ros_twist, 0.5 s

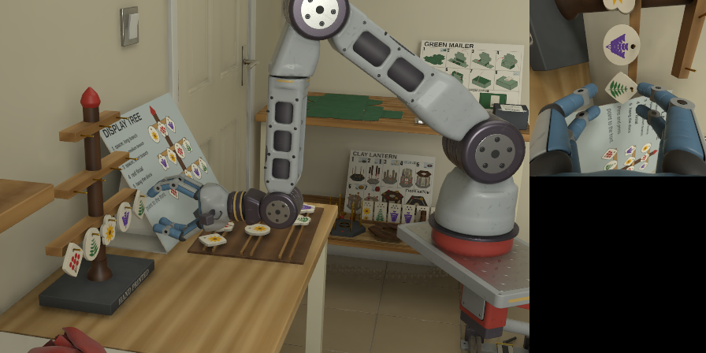R 878 -230 118, 84 -53 -11, 10 -6 99, 55, tips 19 -36 146, 18 35 146, -18 36 146, -18 -36 146. Base. Camera 1152 1109 614, -33 -89 -30, -94 34 2

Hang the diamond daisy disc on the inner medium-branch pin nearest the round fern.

twist: {linear: {x: -0.065, y: -0.009, z: -0.012}, angular: {x: 0.44, y: 0.51, z: 0.03}}
gripper: {position: 0.056}
thumb: {thumb_x: 0.000, thumb_y: 0.000, thumb_z: 0.000}
index: {index_x: 0.000, index_y: 0.000, index_z: 0.000}
middle: {middle_x: 0.000, middle_y: 0.000, middle_z: 0.000}
ring: {ring_x: 0.000, ring_y: 0.000, ring_z: 0.000}
cmd_vel: {linear: {x: 0.000, y: 0.000}, angular: {z: 0.000}}
